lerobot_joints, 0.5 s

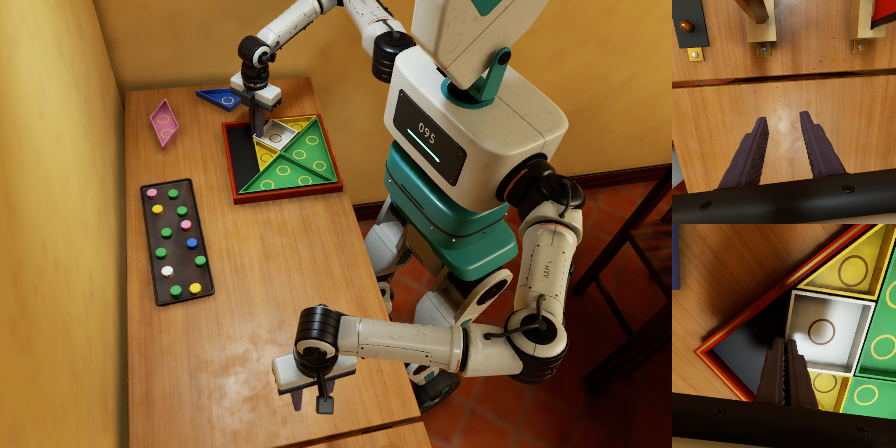R joints 86 106 -103 120 -97 75 -12, 267 -492 38, 0 0 -100, -44 90 0, 3. L joints 97 40 -100 81 -84 85 -64, 540 250 118, 0 0 -100, 97 -24 0, 40. Torso joints 371. Base. Camera 763 540 1096, -38 -49 -79, -84 53 8
{"right_j1.pos": 86.1, "right_j2.pos": 106.2, "right_j3.pos": -102.7, "right_j4.pos": 119.7, "right_j5.pos": -97.3, "right_j6.pos": 75.3, "right_j7.pos": -11.8, "right_grip.pos": 2, "left_j1.pos": 96.8, "left_j2.pos": 40.3, "left_j3.pos": -100.4, "left_j4.pos": 81.1, "left_j5.pos": -84.1, "left_j6.pos": 85.0, "left_j7.pos": -63.8, "left_grip.pos": 31, "t1.pos": 370.6, "forward.pos": 0.0, "left.pos": 0.0, "turn_left.pos": 0.0}

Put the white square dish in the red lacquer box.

{"right_j1.pos": 85.5, "right_j2.pos": 106.2, "right_j3.pos": -103.4, "right_j4.pos": 120.2, "right_j5.pos": -97.9, "right_j6.pos": 74.0, "right_j7.pos": -11.3, "right_grip.pos": 11, "left_j1.pos": 96.8, "left_j2.pos": 40.3, "left_j3.pos": -100.4, "left_j4.pos": 81.0, "left_j5.pos": -84.1, "left_j6.pos": 85.0, "left_j7.pos": -63.9, "left_grip.pos": 31, "t1.pos": 370.6, "forward.pos": 0.0, "left.pos": 0.0, "turn_left.pos": 0.0}
